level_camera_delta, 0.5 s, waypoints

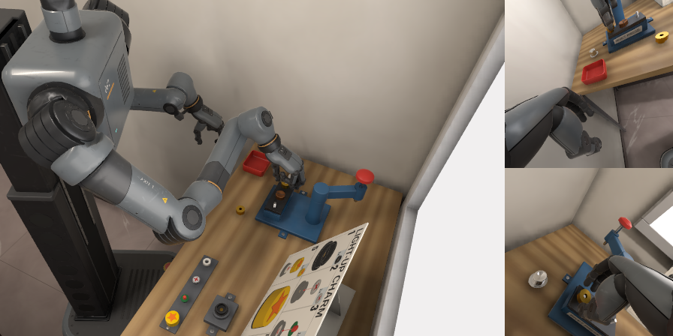R 154 846 794, 0 100 2, 92 1 -38, 31, tips 16 23 123, 26 70 124, 6 70 124, -13 40 67. L -90 888 994, -10 99 -1, -99 -10 -7, 40, tips 17 -18 123, 26 -75 124, 6 -75 125, -13 -40 67. Base. Camera 932, 5 71 70, 100 -6 0

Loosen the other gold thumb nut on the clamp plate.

R500507500498560500501t500499500i500500500r500500500 L499500500500500500501t500500500i500499500r500500499
